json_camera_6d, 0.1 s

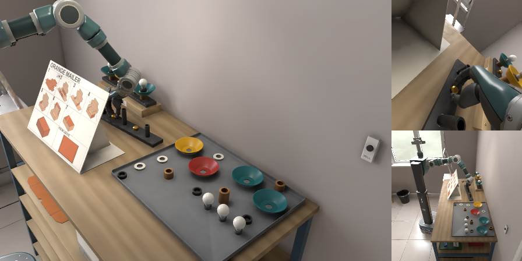R -351 -66 1538, -4 86 51, -76 -36 54, 15, tips 15 32 124, 23 62 125, 6 61 124, -10 43 56, -22 42 51. Base. Camera 787, 3 -86 -52
{"arm": {"position": [-0.351, -0.066, 1.538], "rotation": [-0.647, 0.369, -0.667, -0.761, -0.355, 0.542], "gripper": 0.015, "thumb": [0.015, 0.032, 0.124], "index": [0.023, 0.062, 0.125], "middle": [0.006, 0.061, 0.124], "ring": [-0.010, 0.043, 0.056], "little": [-0.022, 0.042, 0.051]}, "base": [0.000, 0.000, 0.000]}

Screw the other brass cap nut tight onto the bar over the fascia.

{"arm": {"position": [-0.351, -0.067, 1.539], "rotation": [-0.653, 0.367, -0.663, -0.756, -0.359, 0.547], "gripper": 0.016, "thumb": [0.015, 0.032, 0.124], "index": [0.023, 0.063, 0.124], "middle": [0.007, 0.063, 0.124], "ring": [-0.010, 0.043, 0.056], "little": [-0.021, 0.041, 0.051]}, "base": [0.000, 0.000, 0.000]}
